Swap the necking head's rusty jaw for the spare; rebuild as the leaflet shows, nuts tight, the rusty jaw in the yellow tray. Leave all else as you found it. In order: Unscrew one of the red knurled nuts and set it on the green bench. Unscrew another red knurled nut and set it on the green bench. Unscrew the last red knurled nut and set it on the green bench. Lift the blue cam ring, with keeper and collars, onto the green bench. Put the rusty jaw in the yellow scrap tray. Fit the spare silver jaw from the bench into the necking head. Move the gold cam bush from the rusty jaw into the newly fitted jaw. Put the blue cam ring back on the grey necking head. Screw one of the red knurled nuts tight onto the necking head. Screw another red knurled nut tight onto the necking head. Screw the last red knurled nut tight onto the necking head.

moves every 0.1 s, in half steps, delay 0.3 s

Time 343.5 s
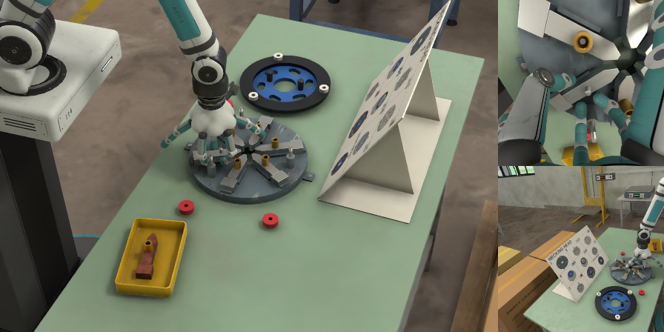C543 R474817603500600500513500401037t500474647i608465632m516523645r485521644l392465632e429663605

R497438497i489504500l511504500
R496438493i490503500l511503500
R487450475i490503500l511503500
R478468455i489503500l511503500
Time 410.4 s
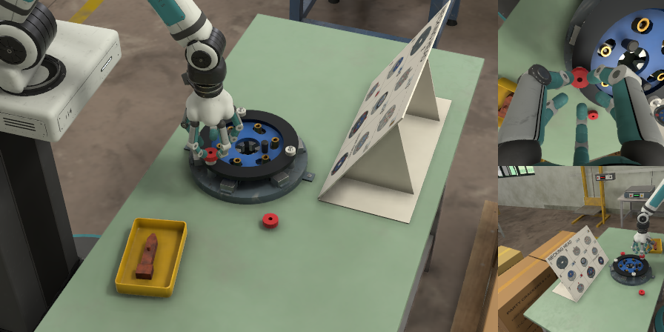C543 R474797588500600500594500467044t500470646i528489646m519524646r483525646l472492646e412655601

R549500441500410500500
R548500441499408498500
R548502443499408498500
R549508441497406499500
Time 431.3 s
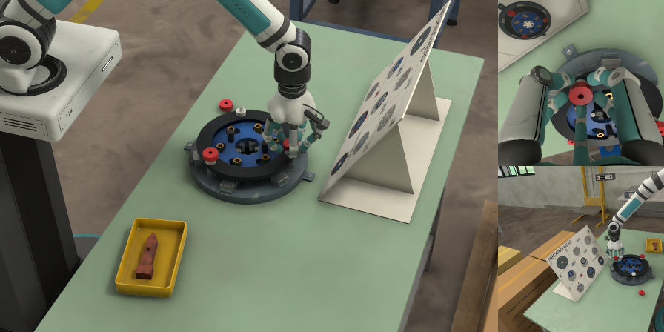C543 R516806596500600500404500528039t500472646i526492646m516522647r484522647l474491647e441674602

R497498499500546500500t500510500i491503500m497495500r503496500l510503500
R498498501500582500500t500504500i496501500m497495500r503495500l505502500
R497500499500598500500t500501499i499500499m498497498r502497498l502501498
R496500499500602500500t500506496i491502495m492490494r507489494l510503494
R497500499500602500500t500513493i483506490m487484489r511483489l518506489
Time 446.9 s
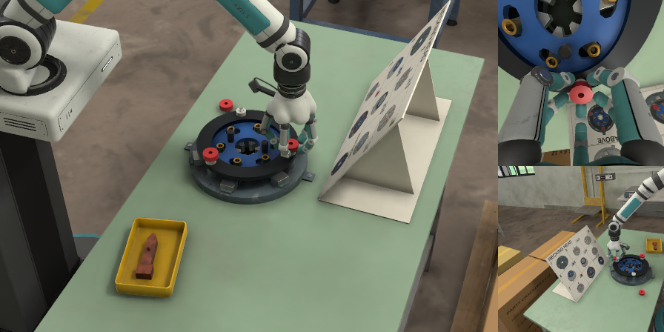C543 R516806596500600501600500497039t500472647i526491647m517522647r484522647l474492647e441674602

Rt500503500i497501500m498498500r502497500l503501500
R497498499500508500500t500506500i494502500m496495500r504495500l506502500
R497498499500544500500t500509500i494502500m494492500r503496500l509503500
R497498499500580500500t500505500i495502500m497496500r503495500l505501500
R497498499500594500500t500501499i498501499m498498499r501497499l502500499
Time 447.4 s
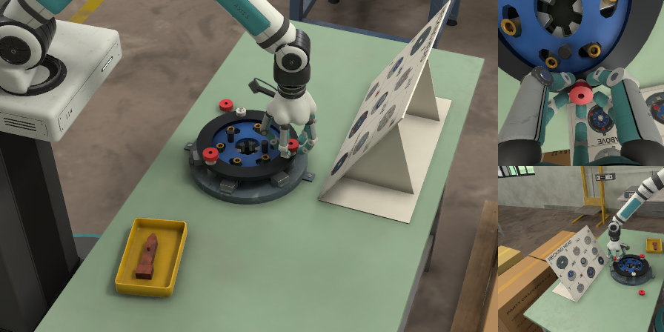C543 R516806596500600501600500496037t500474647i525492647m516522647r485521647l475492647e441674602

R498498501500598500500t500508495i488507493m490490492r507488493l513502493
R498498501500598500500t500517490i478511485m483482485r513478485l523505486
R497498499500598500500t500521488i473512481m478478480r516473480l530505480
R497496499500600500500i475513482m477481481r514473481l530502481
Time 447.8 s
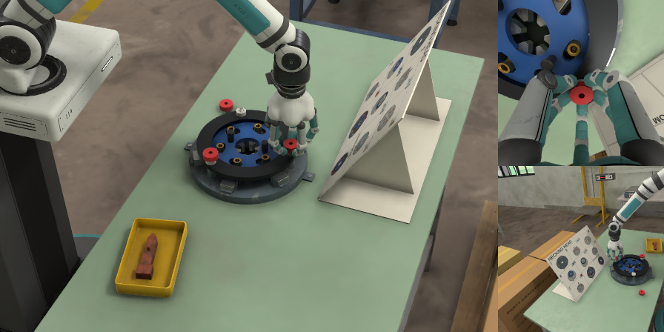C543 R516806596500600500581500441030t500477647i521491647m516518648r487520648l478494647e441674602

R497496499500596500500i476515483m475483482r512473482l530500482
R497494499500572500500i476517483m473484482r509472482l529497483
R499494498499548498500i477519483m471485482r507471482l529496483
R499494498499538498500i478521483r505470482l529494483
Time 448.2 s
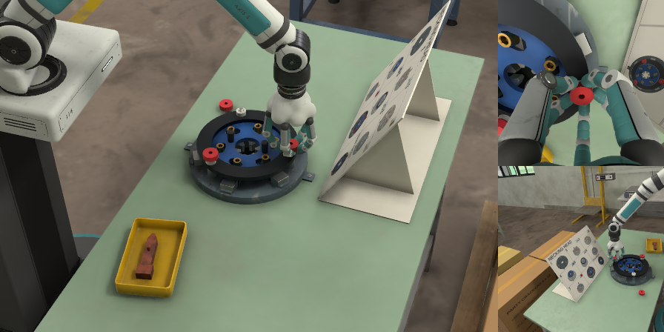C543 R516806596500600500520500402027t500479646i518489645m519513646r493520646l479499645e442674602

R497498499500496500500i478522483m470486482r504469482l530493483
hold
Ri478523482m470486480r504469481l530494482
R496498499500504500500
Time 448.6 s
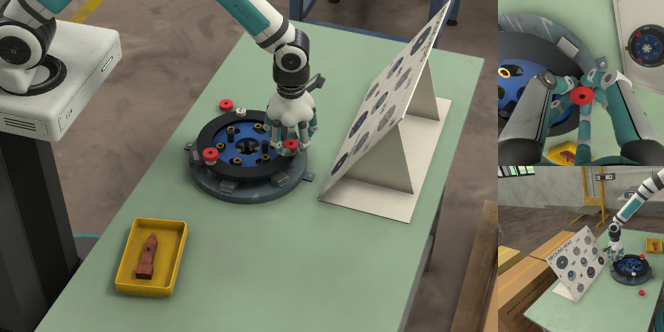C543 R516806596500600500488500401027t500479646i518488645m519513646r494521646l480498645e441674602

hold
Rt501516491i478517484m476483483r509473483l526500485
Rt500507497i492509495m488494495r503488495l511500495
R497498499500502500500t500499500i500501500m500500501r499500500l500501500
R497498499500500500500i501500500m500501500r499500500l499500500
R497498499500500500500r499500500l500499500
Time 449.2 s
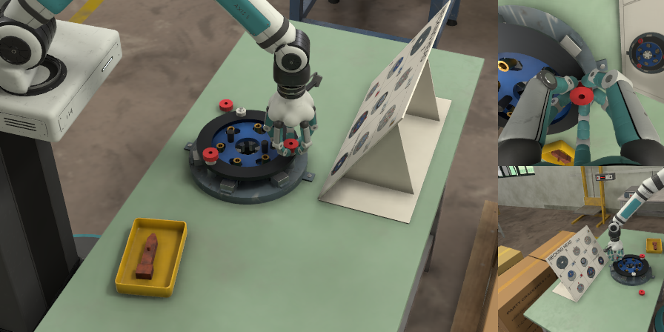C543 R516806596500600500497500400027t500479646i519489646m517515646r492520646l481493646e442674602

R497498499500500500500t500500499i501501499m499501499r499500499l500499499
R497498499500498500500t500498499i502501499m499502499r498501499l499498499
R497480499500486500500t500494500i506500500m501506500r494504500l494497500
R496460501500470500500t500492500i509501500m501509499r492504500l492497500
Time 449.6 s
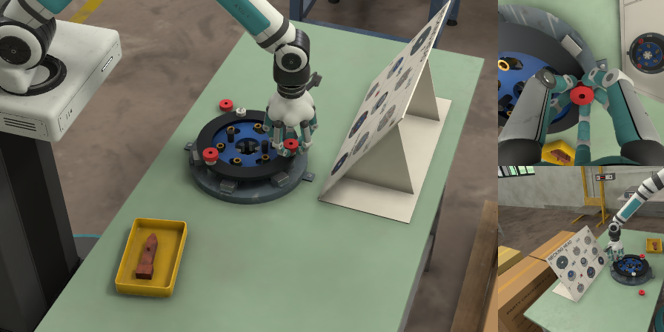C543 R516806596500600500497500400032t500477646i520488646m519516647r492522646l479494646e441674602

R489450512500444500500t500494501i507502501m500507500r493502501l494498501
R480452528500418500500i504502501
R471466546500406500500m499501501
R463484559500404500500l499500500
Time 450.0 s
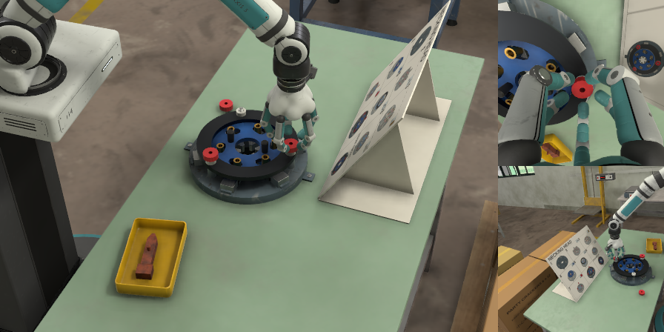C543 R516801597500600500515500401043t500471646i527489646m520522646r486525646l473491646e439672603

R461496564500404500500m499500500
R459498565500404500500m499500500r499500500
R459498565503404501500
R459498565503404501500
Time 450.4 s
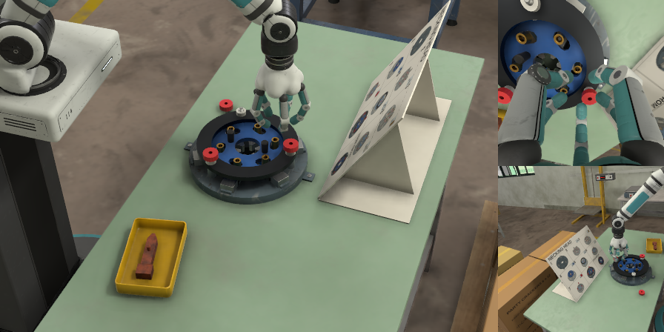C543 R510795606500600500570500428046t500469647i529490647m519525647r483525647l471490647e433666607

R459498565500404500500
R459498565500404500500
R459498565500404500500
R459498565500404500500
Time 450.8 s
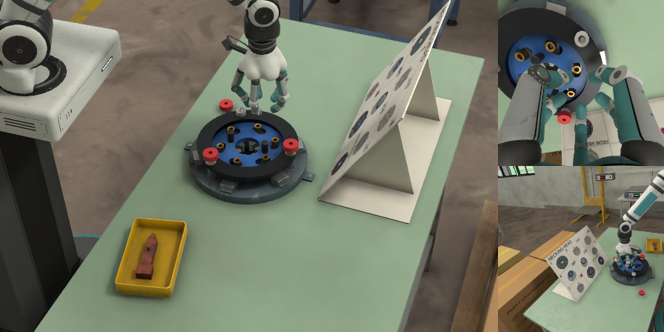C543 R501795623500600500600500504046t500469647i529490647m518525647r482525647l471490646e428663613

R459498565501404502500
R458500563501404502500
R458506563502404499500
R460516562502404499500
